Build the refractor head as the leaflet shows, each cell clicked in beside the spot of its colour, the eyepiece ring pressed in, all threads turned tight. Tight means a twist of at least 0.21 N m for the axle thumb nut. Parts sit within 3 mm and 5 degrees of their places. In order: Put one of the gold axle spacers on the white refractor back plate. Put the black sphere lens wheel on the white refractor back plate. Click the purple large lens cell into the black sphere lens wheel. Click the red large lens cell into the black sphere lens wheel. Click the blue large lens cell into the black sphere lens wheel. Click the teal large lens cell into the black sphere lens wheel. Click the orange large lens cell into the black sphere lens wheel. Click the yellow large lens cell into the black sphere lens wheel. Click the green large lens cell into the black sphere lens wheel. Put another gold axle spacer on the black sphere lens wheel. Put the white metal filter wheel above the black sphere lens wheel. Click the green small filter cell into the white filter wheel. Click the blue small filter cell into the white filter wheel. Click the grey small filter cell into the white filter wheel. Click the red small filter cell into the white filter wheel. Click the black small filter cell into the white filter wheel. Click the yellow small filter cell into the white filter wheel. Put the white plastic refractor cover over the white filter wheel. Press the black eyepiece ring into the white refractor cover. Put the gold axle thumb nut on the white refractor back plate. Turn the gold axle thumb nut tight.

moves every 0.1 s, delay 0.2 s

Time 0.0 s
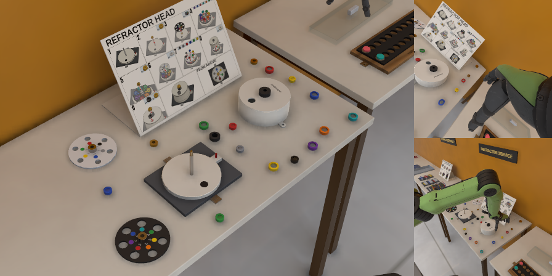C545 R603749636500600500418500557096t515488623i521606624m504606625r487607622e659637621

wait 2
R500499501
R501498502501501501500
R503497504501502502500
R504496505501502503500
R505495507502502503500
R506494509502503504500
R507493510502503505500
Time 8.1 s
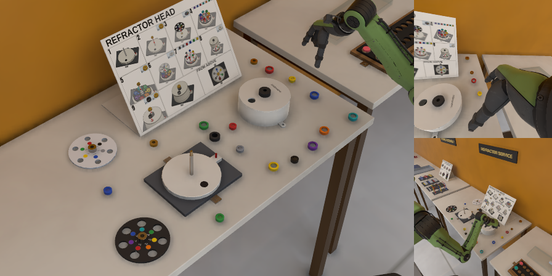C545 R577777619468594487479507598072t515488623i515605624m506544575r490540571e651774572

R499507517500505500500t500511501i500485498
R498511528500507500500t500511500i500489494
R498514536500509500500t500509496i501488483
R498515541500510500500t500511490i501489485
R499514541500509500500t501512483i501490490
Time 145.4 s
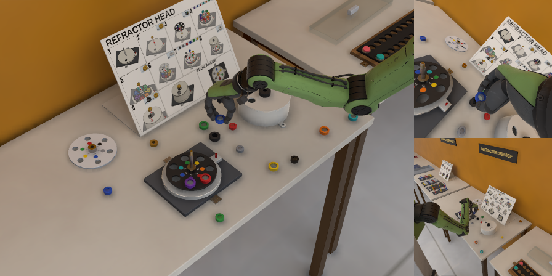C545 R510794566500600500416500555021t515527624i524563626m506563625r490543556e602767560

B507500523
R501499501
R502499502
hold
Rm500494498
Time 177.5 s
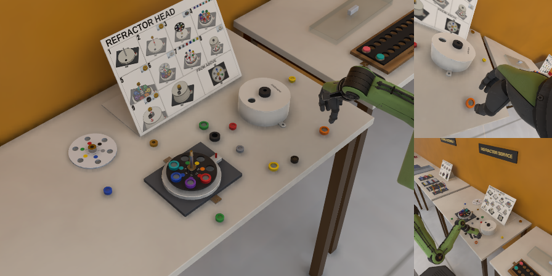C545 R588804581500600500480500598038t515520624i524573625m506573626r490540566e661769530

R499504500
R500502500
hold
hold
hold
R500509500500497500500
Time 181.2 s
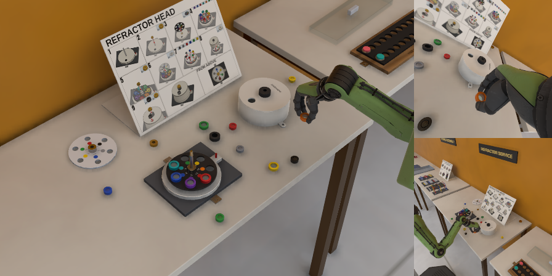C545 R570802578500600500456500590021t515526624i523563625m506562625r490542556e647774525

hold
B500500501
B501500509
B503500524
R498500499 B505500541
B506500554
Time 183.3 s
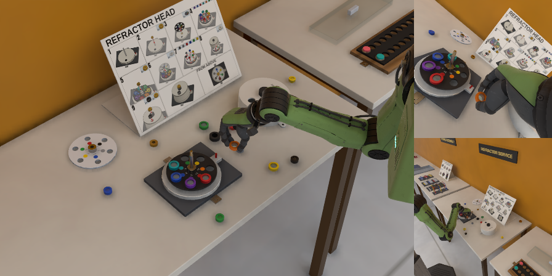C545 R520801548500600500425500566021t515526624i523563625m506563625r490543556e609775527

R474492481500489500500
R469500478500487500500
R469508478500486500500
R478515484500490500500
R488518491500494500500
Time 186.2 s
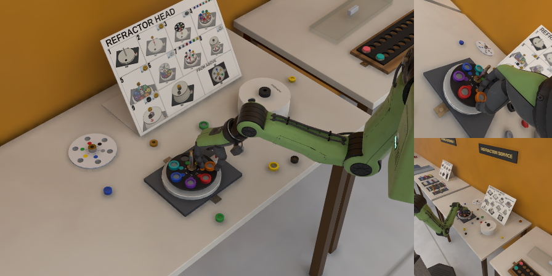C545 R503809536500600500410500544023t515525624i524564626m506564626r490543556e597777515

R500495500i500503500
R500493501t500499500i500504500m500504500r500499502
R500493502500501500500t500501500r500499505
R500495502r500499505
Rr500499505
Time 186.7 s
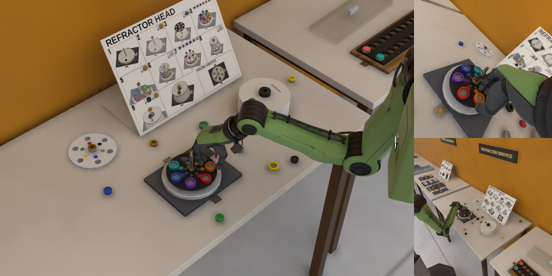C545 R503807536500600500410500544031t514522624i524568626m506568626r490543556e596776516

Rr500499505
Rr500499504
Rr500499503
hold
Rt500504501i500495500m500494500
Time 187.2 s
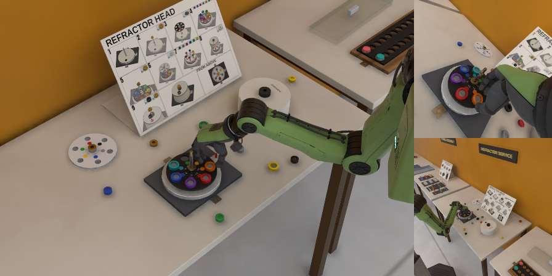C545 R503806537500600500411500545032t515523624i524570626m506570626r490541565e596776516

hold
Rt500505500i500494500m500494500
Rt500506500i500494500m500494500
Rt500506500i500494500m500494500
Rt500506500i500494500m500494500
Rt500506500i500494500m500494500
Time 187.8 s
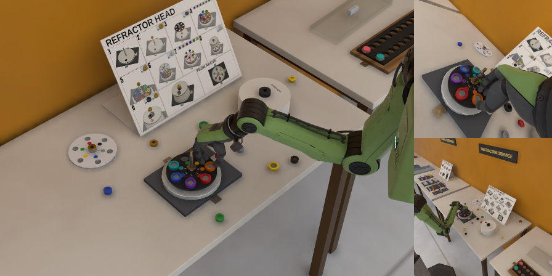C545 R503806537500600500411500545019t515529625i524563626m506563626r490540566e596776516

Rt500506500i500494500m500494500
Rt500506499i500494499m500494499
Rt500506499i500494499
R500501500t500503499i500498499
R500503500t501507498i499497499m500497498r500500499
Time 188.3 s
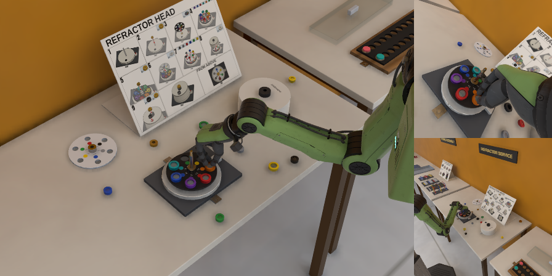C545 R503806537500600500411500545000t515538625i524554626m506553626r490540566e596776516

R500505500t502513495i498494498m500494497r500500497
R500508500t502516494i498493497m499492496
R501510500500499500500t501513495i498494498m499494497r500500497
R502513500t502514494i498494497m499494497r500500497
R501515500
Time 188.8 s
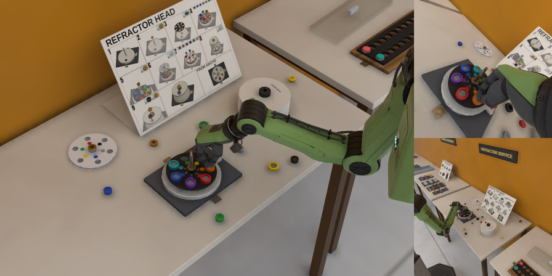C545 R503807537499600500411499545000t515543623i523550625m506550624r490540563e596776516

Rr500500497
hold
Ri499494498r500501497
hold
R503509501t502511496i500497499m500497498
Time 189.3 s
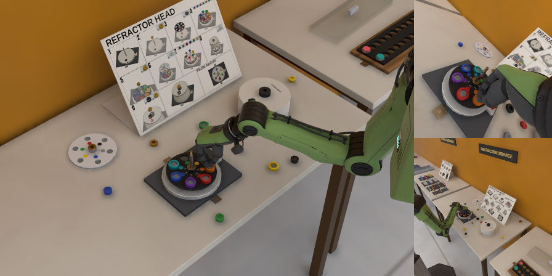C545 R503808536498600500410498544000t514543623i522550624m505549624r490540559e596776516

R505501501500501498500t501498499i501507500m501508500r500499503
R514494503500503498500t501483501i502518501m501515501r500500507
R527489506500506499500t500477502i501517501m501518501r500500507
R539489508500508500500i500517501m500516502r500500505
R545494508500509500500i499509500m500510500
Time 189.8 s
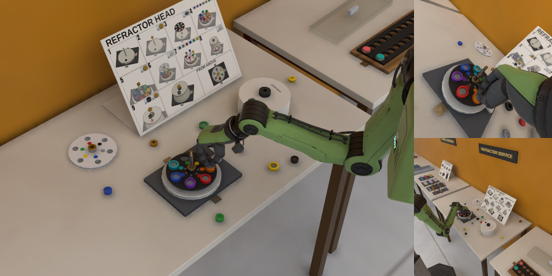C545 R505807537500600500411500546002t515539623i524557625m506557624r490540561e598777516

R546498508500510499500t500497500i499504500m500505500
R545500509500510499500r500500501
R545501509500510500500
R546502508500509500500
R541504507500507499500
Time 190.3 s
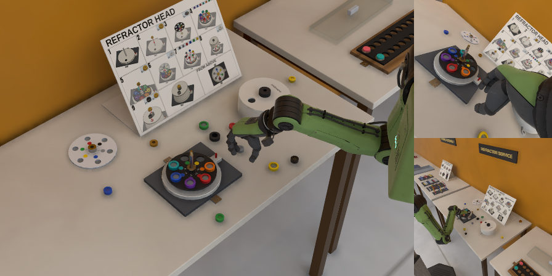C545 R529804541500600500421500561037t515521625i523573626m506573625r490540566e620776525

R530508505500504499500
R517509503
R507508501
R502506500
R500503500500499500500
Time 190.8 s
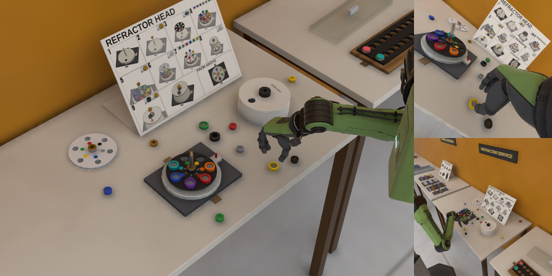C545 R547807545500600500428500569037t515521625i523573626m506573625r490540566e639768533

R500501500
hold
hold
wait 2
R500509500500498500500
R500518500500496500500
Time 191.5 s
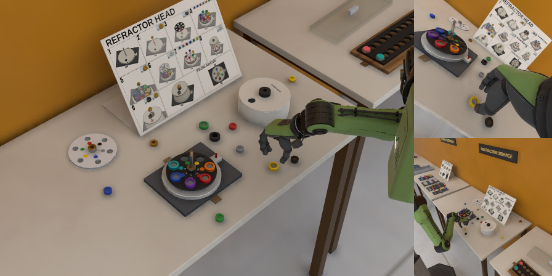C545 R548808545500600500427500568037t515521625i523573626m506573625r490540566e640768533

R500521500500496500500
R499518500500496500500
R500513500500497500500
R500509500500498500500
hold
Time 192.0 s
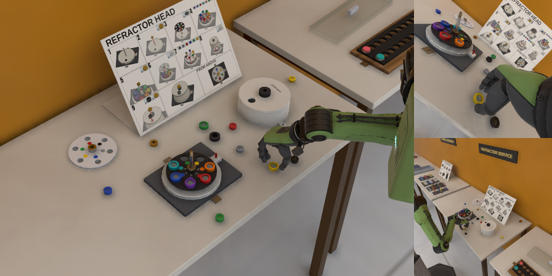C545 R548815545500600500424500564037t515521625i523573626m506573625r490540566e641769530

hold
hold
R500500500
Rt500505500i500495500m500496500
Rt500506500m500495500
Rt500506500i500494500m500495500
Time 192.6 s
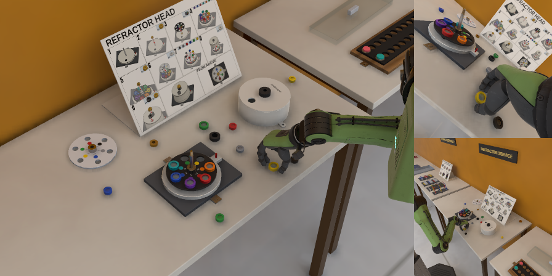C545 R548819545500600500422500562037t515521625i523573626m506573625r490540566e642769530

Rt500505500i500494500m500495500
Rt500505500i500494500m500495500
Rt500500499i500499500m500495500
Rt500504499i500497499m500499499
Rt501512497i499494498m500497498r500500498
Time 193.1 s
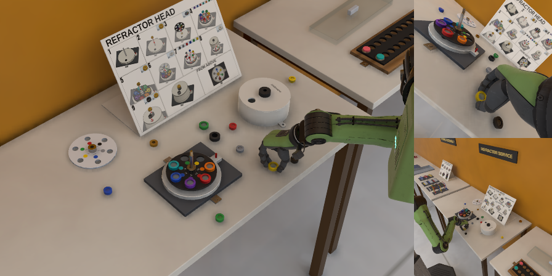C545 R548819545500600500422500562024t515527625i524565626m506566626r490540566e642769530

Rt502518495i499492497m500495497r500500497
Ri499492498
R500498500m500494498r500500497
R500490500500502500500i499491498r500500497
R499480500500504500500m499493498r500500497
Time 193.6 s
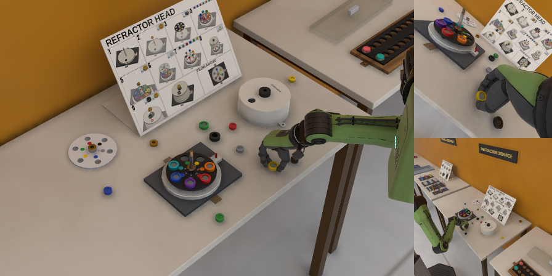C545 R548819545500600500422500562021t515529624i524565626m506566625r490540563e642769530

R493470500500506500500
R486465500500507500500t502515496i498490497r500501497
R473469500t502516496m500492497
R461478500500500500500r500501497
R454488500500496500500t502517495
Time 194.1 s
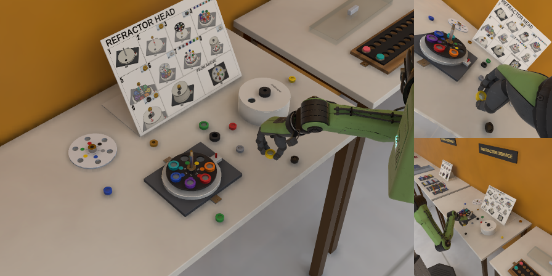C545 R543805545500600500428500569021t515529624i524565626m506565625r490541559e637769532

R451495500500493500500r500501498
R450499500500492500500
R450500500500492500500
R451501500500492500500
R452502500500493501500
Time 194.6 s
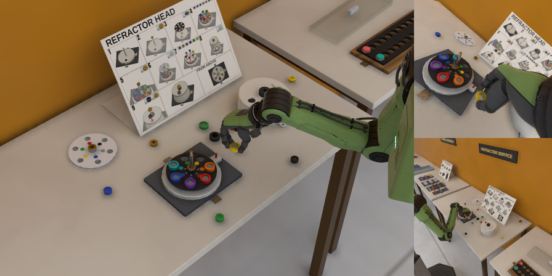C545 R518800545500600500421500562021t515529624i524565626m506565625r490542556e610775526

R462506500500494501500
R474508501500495501500
R487508501
R496507500
hold
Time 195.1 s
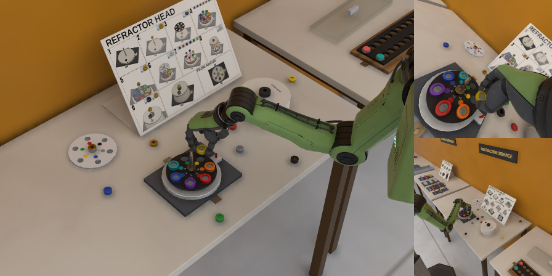C545 R497803545500600500415500552021t515529624i524565626m506565625r490542556e589773521

R501502500
hold
hold
hold
R501504499
R501509498500500501500
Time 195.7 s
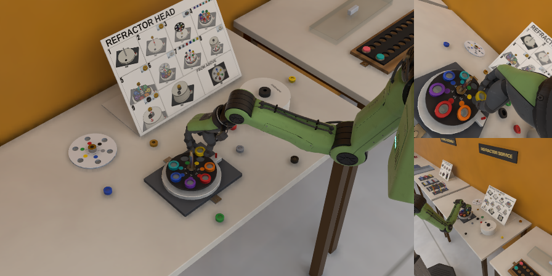C545 R497805545500600500415500552021t515529624i524565626m506565625r490542556e589773521

R501509498
R500507499
R500505499500500500500
R500504499
R500503500
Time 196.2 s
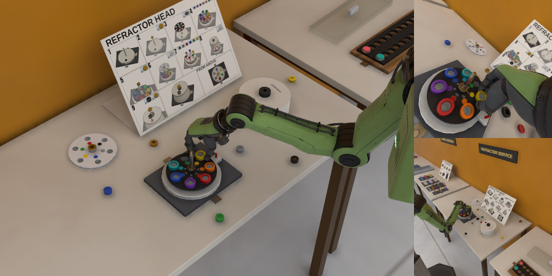C545 R497809545499600499415499552021t515529624i524565626m506565625r490542556e590774520

R500502500
R500501500500500500500
hold
hold
hold
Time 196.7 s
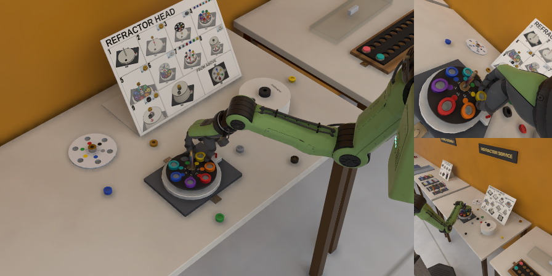C545 R497810545499600499415499552021t515529624i524565626m506565625r490542556e590774520

R500501500
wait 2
R500501500501499499500t502513497i499492498m500495498
R500500500501498499500t501504499i500497499m500498499
Rt500499500i500501500m500501500
R499499500t500498500i500502500m500502500
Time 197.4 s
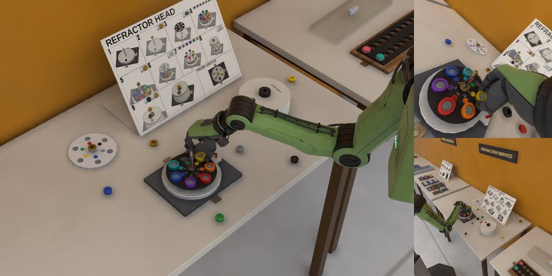C545 R497810545499600500414499551021t515528624i524565626m506565625r490542556e590774520

R500497500t500497500i500504500m500503500
R500495500t500497500i500504500m500503500
R499494501500501499500r500500501
R498493502r500499505
R498495502
